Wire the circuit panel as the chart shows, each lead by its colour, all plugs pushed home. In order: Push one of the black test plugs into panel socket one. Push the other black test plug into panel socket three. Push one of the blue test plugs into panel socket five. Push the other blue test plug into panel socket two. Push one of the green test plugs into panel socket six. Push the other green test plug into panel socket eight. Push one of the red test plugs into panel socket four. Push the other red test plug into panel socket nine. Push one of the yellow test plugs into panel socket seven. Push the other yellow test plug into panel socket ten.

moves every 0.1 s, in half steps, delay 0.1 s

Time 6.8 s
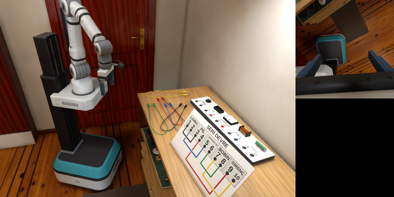C531 R448637497500600500479500402110e395541563

hold
R500496500
R500484500e500484500
R500468500e500466500
R500456500e500458500
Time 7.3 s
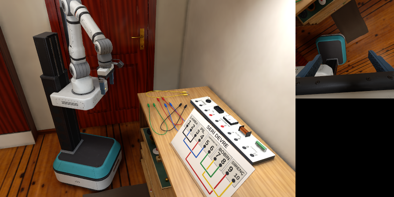C531 R448635497500600500479500402110e395540563

R500448500e498458502
R500450500e498458502
R500458500e500458500
R500460500e500458500
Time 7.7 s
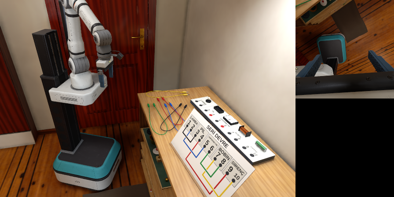C531 R448624497500600500479500402110e394530564

R500458500e500458500
R500458500e500458500
R500458500e500458500
R500462500e500458500
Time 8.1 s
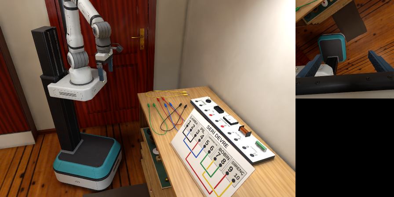C531 R448615497500600500479500402110e394521563

R500470500e504460496
R500484500e504474496
R500496500
hold
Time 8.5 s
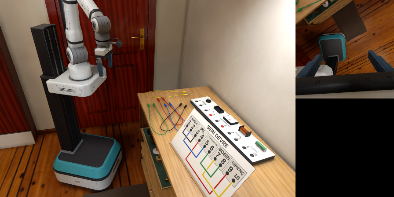C531 R448610497500600500479500402110e395513563

hold
hold
hold
B499500496
B497500486
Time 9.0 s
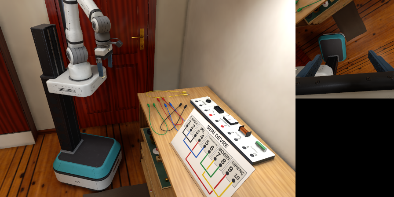C531 R448610497500600500479500402110e395513563

B494500471
R498500498 B491500455
B489500439
R498500498 B487500425
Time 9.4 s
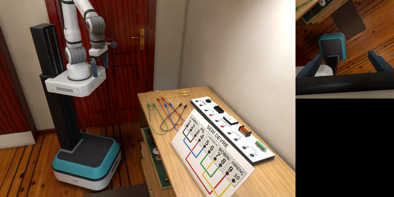C531 R441610493500600500473500404110e392513563

B485500412
B484500403
B484500394
R499500496 B483501388
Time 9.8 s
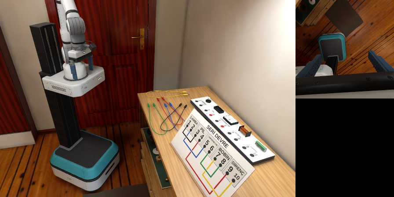C531 R419610485500600500457500410110e384513562

R498498501500502500500 B482502388
B484500390
B486499394
B486502402
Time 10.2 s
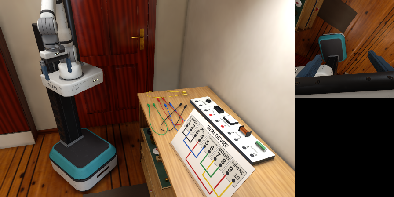C531 R390609479500600500437500422110e373513562

B488502413
R501498504 B492499428
R501506489 B494501446
R503502500500498500500 B495503463
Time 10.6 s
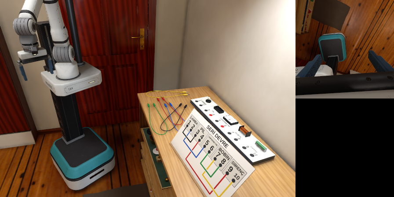C531 R369610477500600500425501434110e365513563

R504494510 B499502477
B504501486
R501504493 B511501488
B518502488
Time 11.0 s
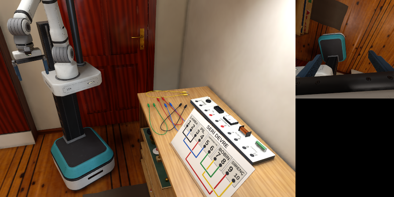C531 R365610477501600500422500437110e364513563

R504500499 B524502487
B530501484
B536501480
R501500499 B541501478
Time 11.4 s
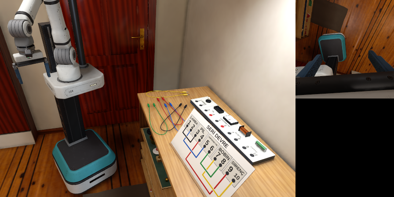C531 R371610467501600500422500438110e370513554

B545500475
B548500472
B550499471
B551498470
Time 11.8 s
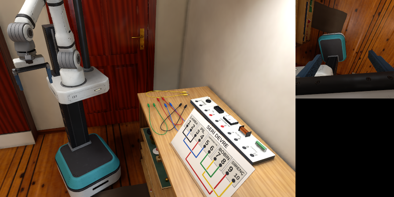C531 R379610451500600500420500440110e381513539

B552498470
B552497471
B550497473
B547496476
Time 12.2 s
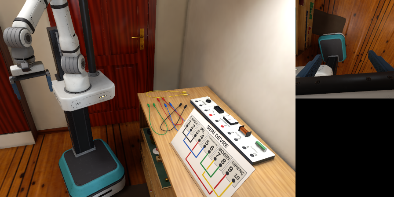C531 R387610433500600500417500445110e393513520

B544496479
B541496484
B536495488
B530495492
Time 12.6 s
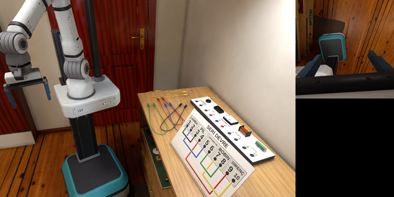C531 R390610417500600500414500450110e402513503

B524495500
B518495505
B511495506
B505495507
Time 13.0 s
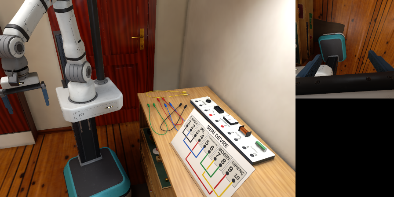C531 R393610409500600500412500452110e407513494

B502495510
B501495518
B502495526
B503495536
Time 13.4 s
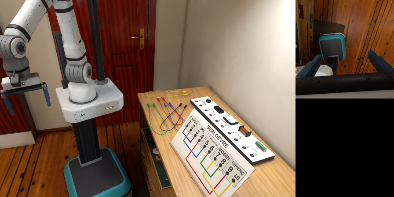C531 R395610408500600500413500450110e408513492

R503500500 B504495548
B506495560
B507496571
B508496582
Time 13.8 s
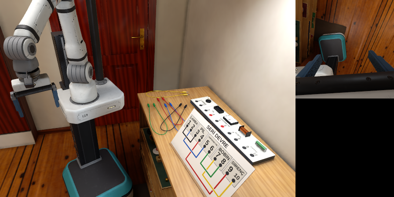C531 R406610405500600500418500443110e411513491

B509496590
R500500500 B511497600
B512498611
B512497618
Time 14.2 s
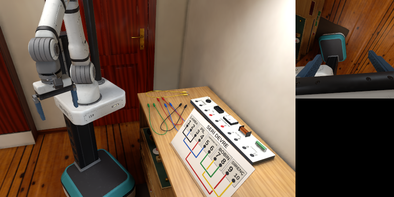C531 R427610404501600500428500431110e417513489

R498500501500498500500 B511497623
B514501624
B515502627
B513498627
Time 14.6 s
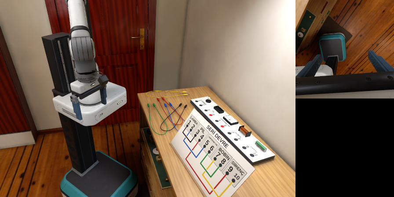C531 R456610408500600500447500415110e427513489

B513500627
B516506618
B514503615
B511499610
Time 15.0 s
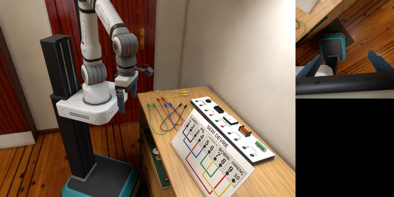C531 R488610422500600500472499404110e437513491

B515506599
B515509591
B512503580
B512504579
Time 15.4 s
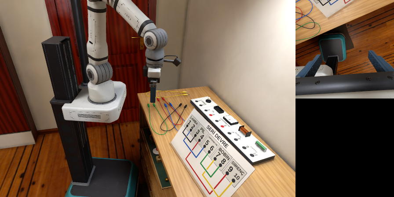C531 R511610441500600499497499400110e444513494

B513509565
R514502516 B509506556
R497500495500502500500 B506504550
B505507539
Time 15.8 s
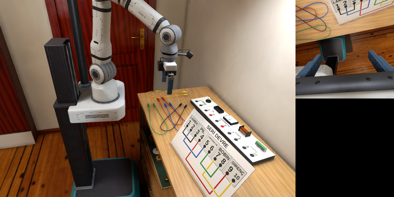C531 R525610456500600500514500401110e450513498

B503509531
R502500507 B501508525
B500508517
R497500495
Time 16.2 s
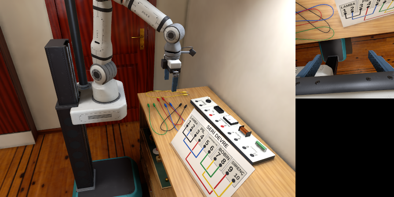C531 R528610461500600500520500402110e452513500

hold
hold
hold
hold
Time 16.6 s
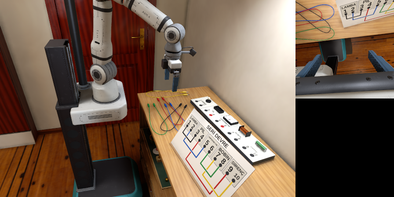C531 R529610462500600500521500402110e453513500

hold
hold
hold
hold
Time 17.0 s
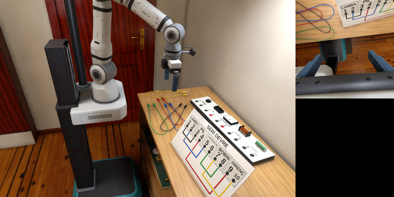C531 R529610462500600500521500402110e452513500

hold
R510492520504502495460 B500500500
R520488542510508489460
R528504562521522488460
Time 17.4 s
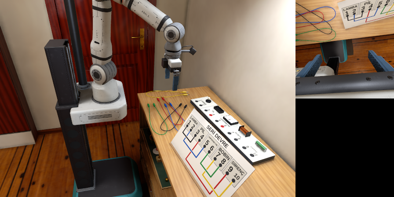C531 R530609465503600502519502402110e452513501

R532526569532534491500
R535540568539538496460
R532546563540540500460
R529548560539542504460
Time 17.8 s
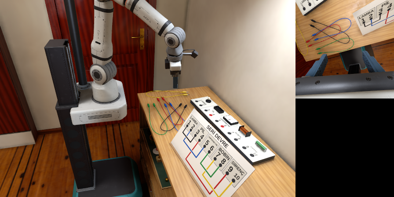C531 R537615479511597524495524403078e455514500

R526552557538542506460
R525554552537544510468
R524556550536544514500
R524556550535542515500
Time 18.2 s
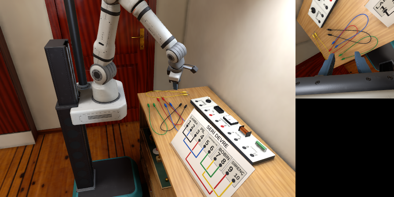C531 R542626491516588545463547420042e465516495

R522556549534542517500
R523558547531544521500
R523560547529544522500
R524560550528542524500
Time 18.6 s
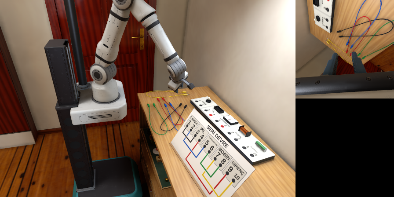C531 R547639502520578559434555449032e478521490

R524560550528542524500
R523562552526544525500
R525564552522544528500
R526566555520544530500
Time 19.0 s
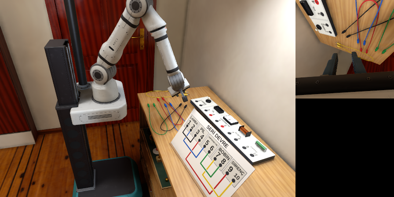C531 R552652513526571566413546484032e492528488

R529568560520544530500
R532568565518544529500
R534568570515546530500
R535566574514546530500
